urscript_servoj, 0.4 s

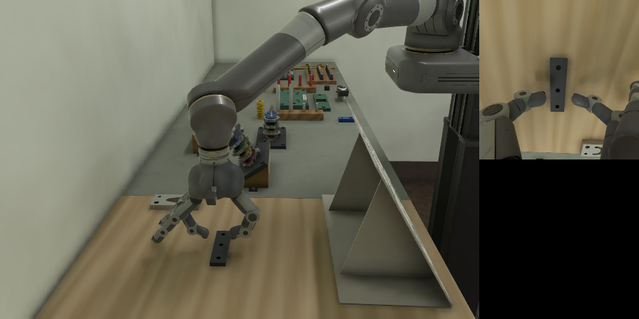R joints -53 80 -20 42 2 73 16, 574 537 31, -1 -1 -100, 100 3 -1, 43, tips 0 -34 158, 30 124 157, 0 32 160, -30 125 157. Torso joints 867. Base. Camera 411 1360 552, 13 -91 -38, -99 -13 -3
servoj([-0.9313, 1.3889, -0.3471, 0.7300, 0.0352, 1.2715, 0.2830])
rq_move(184)
set_thumb([0.000, -0.034, 0.158])
set_index([0.030, 0.124, 0.157])
set_middle([0.000, 0.032, 0.160])
set_ring([-0.030, 0.125, 0.157])
set_torso([0.867])
set_base([0.000, 0.000, 0.0000])

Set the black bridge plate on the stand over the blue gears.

servoj([-0.9310, 1.4068, -0.3420, 0.7127, 0.0392, 1.2527, 0.2803])
rq_move(185)
set_base([0.000, 0.000, -0.0001])
